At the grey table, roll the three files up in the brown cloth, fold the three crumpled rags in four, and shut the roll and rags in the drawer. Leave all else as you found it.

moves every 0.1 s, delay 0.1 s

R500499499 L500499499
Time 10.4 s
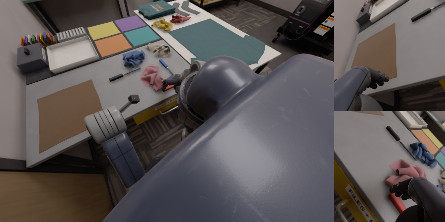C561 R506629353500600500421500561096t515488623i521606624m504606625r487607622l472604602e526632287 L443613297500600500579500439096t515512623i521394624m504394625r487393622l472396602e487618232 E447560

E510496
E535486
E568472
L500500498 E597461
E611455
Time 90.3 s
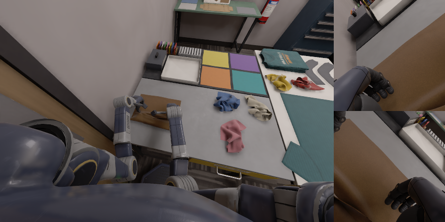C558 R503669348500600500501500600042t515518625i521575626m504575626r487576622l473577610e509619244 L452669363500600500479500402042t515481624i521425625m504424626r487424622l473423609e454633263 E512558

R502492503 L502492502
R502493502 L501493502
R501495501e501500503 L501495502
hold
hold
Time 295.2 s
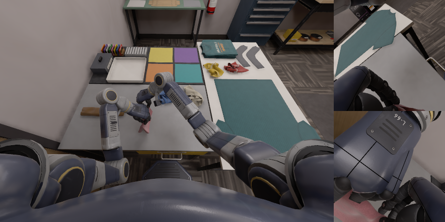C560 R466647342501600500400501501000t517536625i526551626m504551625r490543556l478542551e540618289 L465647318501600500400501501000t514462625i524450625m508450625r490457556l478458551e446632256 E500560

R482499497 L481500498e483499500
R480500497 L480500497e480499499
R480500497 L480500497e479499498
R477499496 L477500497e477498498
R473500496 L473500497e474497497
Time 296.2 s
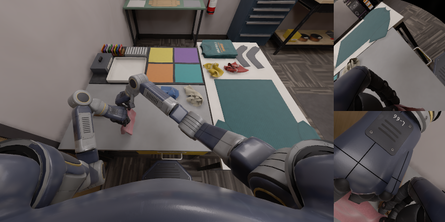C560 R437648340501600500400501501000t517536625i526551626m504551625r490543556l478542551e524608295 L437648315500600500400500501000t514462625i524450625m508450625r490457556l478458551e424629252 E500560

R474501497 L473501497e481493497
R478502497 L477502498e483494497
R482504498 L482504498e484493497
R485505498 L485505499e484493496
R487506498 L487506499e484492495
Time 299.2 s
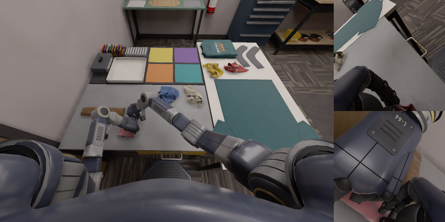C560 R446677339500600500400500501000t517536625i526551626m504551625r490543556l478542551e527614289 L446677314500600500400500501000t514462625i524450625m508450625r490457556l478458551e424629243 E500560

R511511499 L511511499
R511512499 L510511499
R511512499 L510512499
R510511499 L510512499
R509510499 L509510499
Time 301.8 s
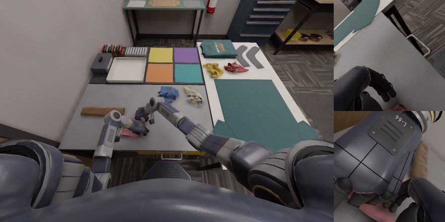C560 R456687339500600500400500501024t515527624i524566625m506567625r490541563l479539559e532618286 L456688314500600500400500501024t515473624i523434625m506434625r490459563l478460557e431631243 E500560

R503497499r500500502 L504497499r500500502
R504494499 L504494499l500500501
R504491499r500499501 L503491499r500501501
R504489499 L503490498r500501501
R506488500 L504489498
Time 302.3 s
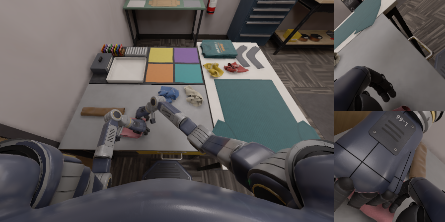C560 R458685339500600501400500501024t515528625i524566626m506566625r490540566l479539559e534619285 L457685315500600500400500501023t515472624i523434625m506434625r490460566l478461559e431631243 E500560

R512487502 L505487499
R518486503 L505486500
R524486505 L506486501
R527487506 L506486501
R527486506 L506486501
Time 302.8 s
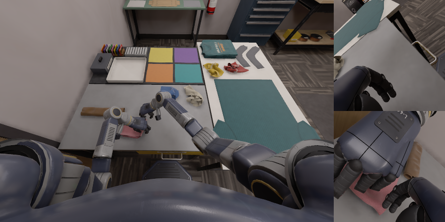C560 R467678341500600501400500501023t515528625i524566626m506566625r490540566l479539559e539622283 L460678315500600500400500501023t515472624i523434625m506434625r490460566l478460559e431631243 E500560

R527486506 L507486501
R527486506 L506486501
R528486506 L506486501
R528486506 L507486501
R526486506 L506487500
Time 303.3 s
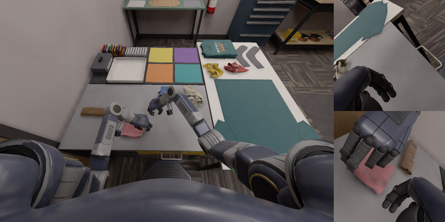C560 R482670344500600501400500501023t515528625i524566626m506566625r490540566l479539559e545624281 L463670316500600500400500501023t515472624i523434625m506434625r490460566l478460559e428631246 E500560

R521488505 L505489500
R515492503 L504492500
R508496501
L500498499
R500499499
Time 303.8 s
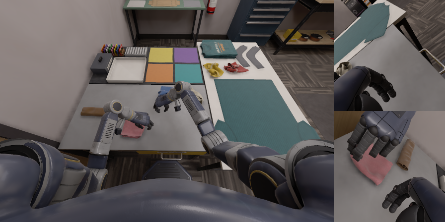C560 R490666346500600501400500501023t515528625i524566626m506566625r490540566l479539559e548624281 L465666317500600500400500501023t515472624i523434625m506434625r490460566l478460559e426630247 E500560

R500499499
R501499499
R505498499500501500500
R510497498500503500500e507502497
R518496497500505500500
R526494497500506500500
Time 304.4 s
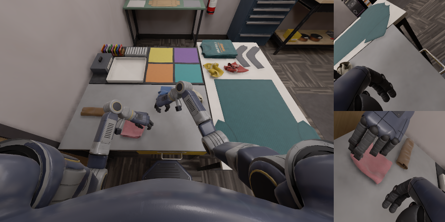C560 R492665346500600500400500503023t515528625i524566626m506566625r490540566l479539559e550624280 L465666317500600500400500501023t515472624i523434625m506434625r490460566l478460559e426630247 E500560

R533492496500507500500
R537491496500509500500
R538491496499509500500
R538491496499509500500
R538491496500509500500
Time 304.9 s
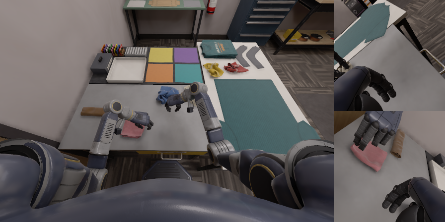C560 R510661345500600500402500518023t515528625i524566626m506566625r490540566l479539559e554628272 L465665317500600500400500501023t515472624i523434625m506434625r490460566l478460559e426630248 E500560

R537491495500508499500 L500500499
R533491496500507499500
R528493497499507500500
R520495497499505500500
R512497498500503499500
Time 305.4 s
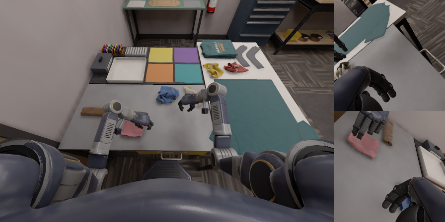C560 R529656343500600500406500533023t515528625i524566626m506566625r490540566l479539559e557630266 L464666317500600500400500501023t515472624i523434625m506434625r490460566l478460559e425630248 E500560

R506498499
R502499499500500500500
hold
hold
hold
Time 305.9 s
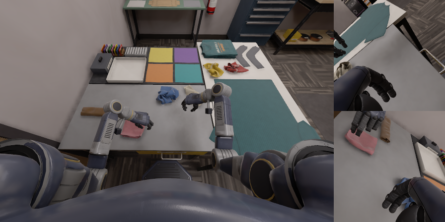C560 R532655342500600500406500535023t515528625i524566626m506566625r490540566l479539559e557630265 L464666317500600500400500501023t515472624i523434625m506434625r490460566l478460559e425630248 E500560

hold
R499500499
hold
R499500499
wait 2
B501500500
B508501500
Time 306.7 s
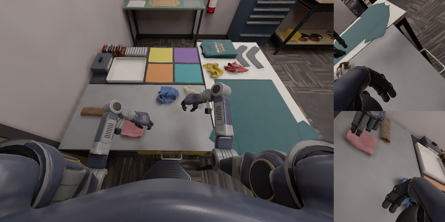C560 R532656342500600500406500535023t515528625i524566626m506566625r490540566l479539559e557630265 L465666317500600500400500501023t515472624i523434625m506434625r490460566l478460559e425630248 E500560

B520502500
B533503499
B541504499
B544505499
B540504499
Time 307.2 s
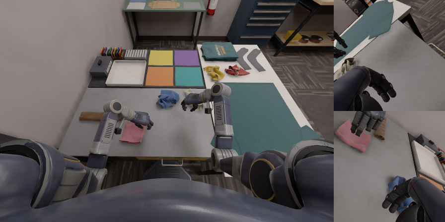C560 R532656343500600500406500535023t515528625i524566626m506566625r490540566l479539559e557630266 L464665318500600501400500501023t515472624i523434625m506434625r490460566l478460559e425630249 E500560

B531503499
B518502500
R501497493
hold
hold
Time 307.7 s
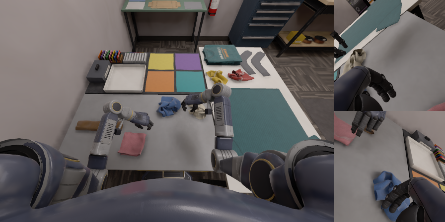C561 R532656341500600500406500535023t515528625i524566626m506566625r490540566l479539559e557630263 L465666316500600500400500501023t515472624i523434625m506434625r490460566l478460559e426630245 E500560

hold
hold
hold
hold
hold
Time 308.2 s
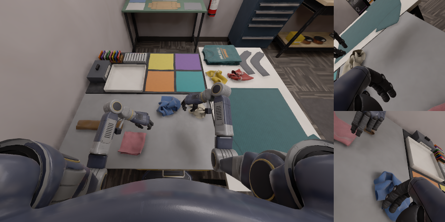C560 R532656342500600500406500535023t515528625i524566626m506566625r490540566l479539559e557630265 L465666317500600500400500501023t515472624i523434625m506434625r490460566l478460559e425630247 E500560

hold
hold
R500499500500501500500t500496500i500504500m500504500 L501499503t500503500i501497500m500498500
R500498500500502500500 L502499508500499500500
R501497499500504500500 L504497515m500498500
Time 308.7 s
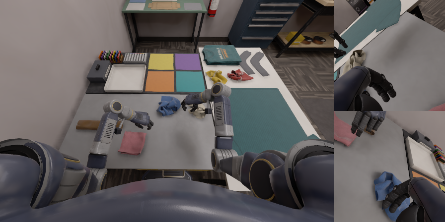C560 R532655342500600500407500536025t515527625i524567626m506567625r490540566l479539559e557630265 L465665318500600500400500501024t515472624i523433625m506434625r490460566l478460559e425630249 E500560

R501496499500506500500 L505495521500498500500
R501495499500507500500 L507494527
R501495499500508500500 L509494531501498500500
R501495499500509500500 L509493532501497500500
R502495498500509500500 L509493532500497499500
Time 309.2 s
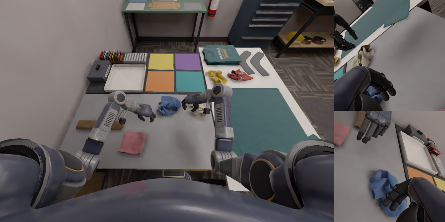C560 R532653342500600500411500546031t515524625i524570626m506570625r490540566l479539559e556630263 L468663331499600500400499498028t515475624i524431625m506432625r490460566l478460559e416625263 E500560

R502494498501509500500 L509493532500497499500
R502494499501509500500 L509493532501497500500
R502495499500508500500 L509493532501497500500
R501494499500508500500 L508493532501497500500
R501494499500509500500 L508493532501497500500e505482530
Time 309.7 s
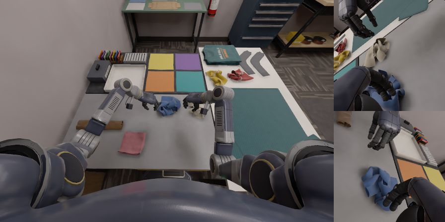C560 R533651342500600500420500561031t515524625i524570626m506570625r490540566l479539559e555631259 L473660349500600499400500493028t515475624i524431625m506432625r490460566l478460559e415617282 E500560

R501494498500509500500 L509493532501497500500e507481530
R502495498500509500500 L509493532
R502495499500508500500 L508493531501498500500
R501494499500508500500 L508493532500497499500
R501495499500509500500 L508493531500497500500
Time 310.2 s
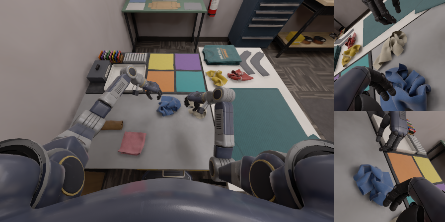C560 R534648342500600500432500573031t515524625i524570626m506570625r490540566l479539559e554632257 L478656367500600500401500488028t515475624i524431625m506432625r490460566l478460559e421607298 E500560

R501495499500508500500 L508494528501498500500
R501496498500506500500 L507495524501498500500
R501497498500504500500 L504495516501498500500
R500498499500503500500 L503496509
hold
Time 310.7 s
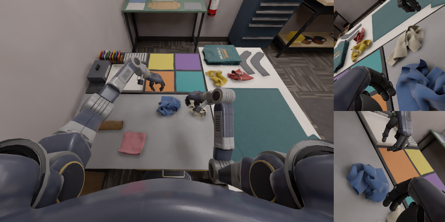C560 R534646342500600500442500582031t515524625i524570626m506570625r490540566l479539559e553632255 L482653382500600499401500484028t515475624i524431625m506432625r490460566l478460559e431597309 E500560

R500499499
hold
R500499499
Rt500502500i500499500
R499499500500502500500t500506499i500497500m500498500 L499499499
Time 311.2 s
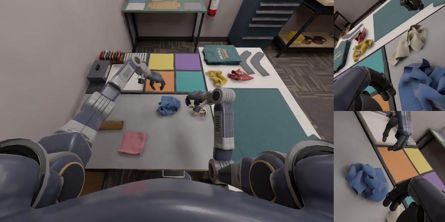C560 R535645342500600500443500582031t515524625i524570626m506570625r490540566l479539559e553632255 L482653383500600500401500483028t515475624i524431625m506432625r490460566l478460559e432596310 E500560

R498499501500504500500t500502500i500498500 L499499500500499500500
R496499503500506500500 L498498501500498500500
R494498504500509500500 L497497501500497500500
R493497505501512500500 L496496501500497500500
R492497506501513500500 L496496501500497500500
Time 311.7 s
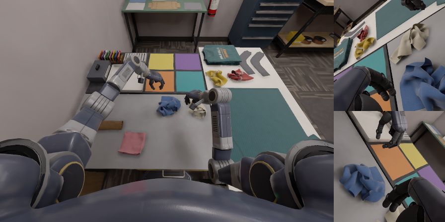C560 R532645344500600500454500589027t515526624i524567626m506568625r490540566l479539559e553632255 L481652384500600500402500480028t515475624i524431625m506432625r490460566l478460559e431596310 E500560

R492498507500514500500 L496496501500496500500
R492497507500514500500 L496496501500496500500
R493497507500514500500 L496496502500496500500
R493498507500514500500 L496496502500496500500
R492498507500513500500 L496496502501497500500
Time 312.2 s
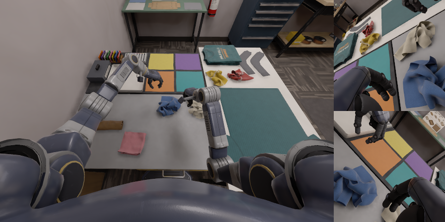C560 R528644348499600500479500598027t515526624i524567626m506568625r490540566l479539559e552631258 L479651386500600499404500473028t515475624i524431625m506432625r490460566l478460559e430596309 E500560

R492497507501513500500 L496496501501497500500
R492497506500514499500 L496496501500496500500
R492497506500514500500 L496497502500496500500
R492498507500514500500 L496496502500497500500
R492498507500514500500 L496496501500496500500
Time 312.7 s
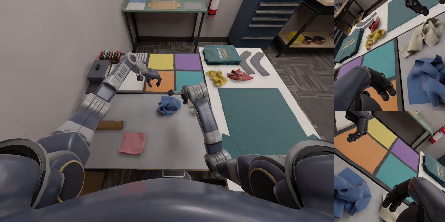C560 R524643352500600500506500600027t515526624i524567626m506568625r490540566l479539559e551630263 L477649388500600500406500466028t515475624i524431625m506432625r490460566l478460559e428596309 E500560

R492497507500514500500 L496496502500496500500
R492497507500513500500 L496497501500497500500
R493497507500513500500 L496496502500497500500
R493497506500514500500 L496496502500496500500e496495502
R492498506500514500500 L496496502500496500500
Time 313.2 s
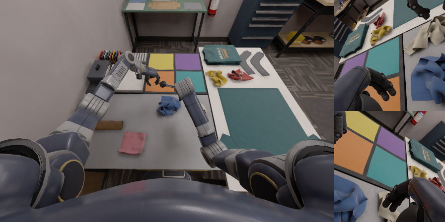C560 R520642357500600500532500595027t515526624i524567626m506568625r490540566l479539559e548628271 L474647389501600500408500460028t515475624i524431625m506432625r490460566l478460559e427596308 E500560

R492498507500513499500 L496496501500496500500
R493497506500512500500 L497496501500497500500
R495497504500511500500 L497497501500497501500
R497499503500507500500 L498497500
R498499502500504500500 L500498499501499500500
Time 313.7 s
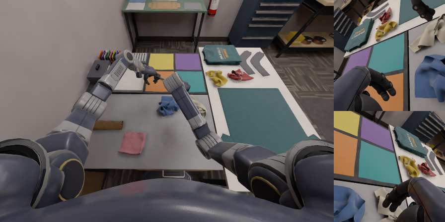C560 R516641361500600500553500585027t515526624i524567626m506568625r490540566l479539559e543624279 L472646391500600499411500454028t515475624i524431625m506432625r490460566l478460559e425595308 E500560

hold
L500499499
hold
hold
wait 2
L501499498
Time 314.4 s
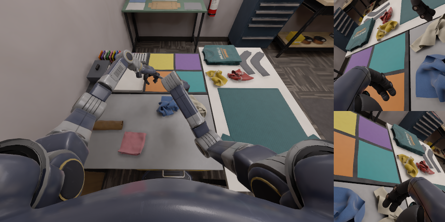C560 R515640361500600500555500584027t515526624i524567626m506568625r490540566l479539559e542623280 L472646391500600500411500454028t515475624i524431625m506432625r490460566l478460559e424595308 E500560

R501500499
L501499498
hold
R501499499
hold
R501501499 L501501499
R501506499e501506501 L501506499e503505502
R501513498e501514502 L500512498e502513502
R500519499e500519501 L500519498e502518502
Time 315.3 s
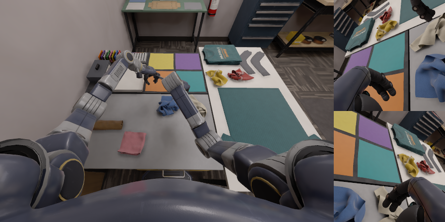C560 R516641361500600500555500584027t515526624i524567626m506568625r490540566l479539559e542622280 L473646391500600500411500454028t515475624i524431625m506432625r490460566l478460559e424594308 E500560

R500524499e500520500 L500523499e503519501
R500524499e501520499 L501523499e504519501
R500520499e500519500 L501520499e503518502
R501518499e500519501 L500518498e502518502
R501518499e500519501 L500518498e502518501
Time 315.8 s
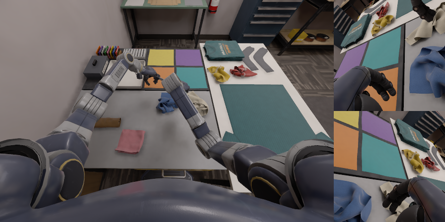C560 R516643361500600500555500584027t515526624i524567626m506568625r490540566l479539559e542623280 L473648391500600500411500454028t515475624i524431625m506432625r490460566l478460559e425594308 E500560

R500517499e500518502 L500517498e502518502
R500517499e499518502 L501517499e502517502
R501518499e499519501 L501518499e502518502
R500518499e500519501 L500518499e502518502
R500519499e500519501 L500519498e502518501
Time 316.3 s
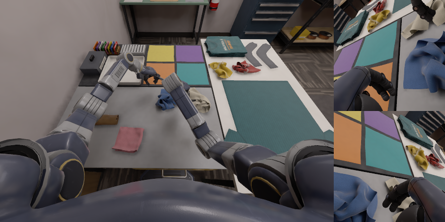C560 R516642361500600499555500584027t515526624i524567626m506568625r490540566l479539559e542623280 L473647391500600500411500454028t515475624i524431625m506432625r490460566l478460559e425594308 E500560

R501518499e500518501 L500518498e502518502
R501514499e499518503 L501513499e501516502
R500506499e499512504 L501506499e500511502
hold
hold
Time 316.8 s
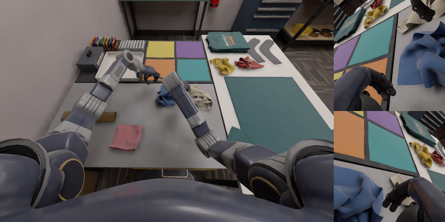C560 R516640361500600500555500584027t515526624i524567626m506568625r490540566l479539559e542623280 L473646391500600500411500454028t515475624i524431625m506432625r490460566l478460559e424595308 E500560

hold
R501501499
hold
R501501499
R500502499
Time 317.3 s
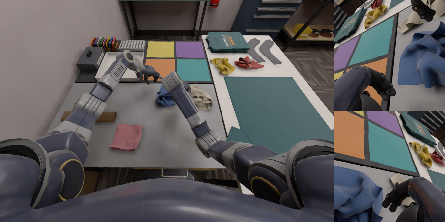C560 R516641361500600500555500584027t515526624i524567626m506568625r490540566l479539559e542623281 L473646391500600500411500454028t515475624i524431625m506432625r490460566l478460559e424595308 E500560

R500504499
R500506499
R500508499
R500510499501501500500
R501511499
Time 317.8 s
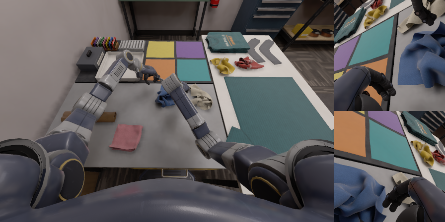C560 R515644361500600500555500584027t515526624i524567626m506568625r490540566l479539559e542624280 L473646391500600500411500454028t515475624i524431625m506432625r490460566l478460559e424595308 E500560

R501511499
R500510499
R500508499
R500506500
R501504500
